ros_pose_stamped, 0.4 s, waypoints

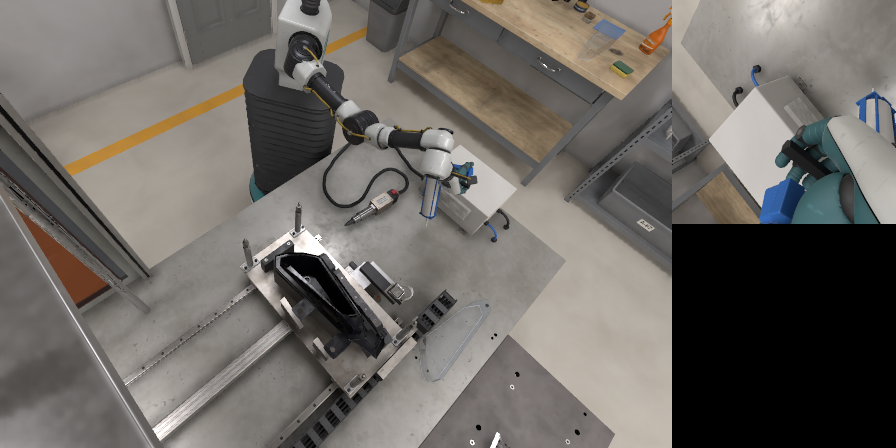R 667 -473 311, 59 79 -17, 19 -34 -92, 44, tips 14 15 125, 22 79 125, 4 69 125, -14 74 123, -28 86 109. Base. Camera 291 -1285 1182, 0 51 -86, 97 19 11
pose: {position: {x: 0.6673, y: -0.4726, z: 0.3112}, orientation: {x: -0.757, y: 0.106, z: -0.312, w: 0.564}}
gripper: {position: 0.0435}
thumb: {thumb_x: 0.0138, thumb_y: 0.0154, thumb_z: 0.1248}
index: {index_x: 0.0225, index_y: 0.0792, index_z: 0.1250}
middle: {middle_x: 0.0042, middle_y: 0.0688, middle_z: 0.1246}
ring: {ring_x: -0.0144, ring_y: 0.0740, ring_z: 0.1233}
little: {little_x: -0.0283, little_y: 0.0863, little_z: 0.1093}
base: {forward: 0.0000, left: 0.0000, turn_left: 0.000}

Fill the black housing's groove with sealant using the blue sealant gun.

pose: {position: {x: 0.6816, y: -0.4282, z: 0.3031}, orientation: {x: -0.760, y: 0.208, z: -0.257, w: 0.560}}
gripper: {position: 0.0289}
thumb: {thumb_x: 0.0163, thumb_y: 0.0280, thumb_z: 0.1237}
index: {index_x: 0.0225, index_y: 0.0735, index_z: 0.1247}
middle: {middle_x: 0.0043, middle_y: 0.0620, middle_z: 0.1228}
ring: {ring_x: -0.0141, ring_y: 0.0688, ring_z: 0.1227}
little: {little_x: -0.0268, little_y: 0.0843, little_z: 0.1093}
base: {forward: 0.0001, left: 0.0000, turn_left: 0.000}
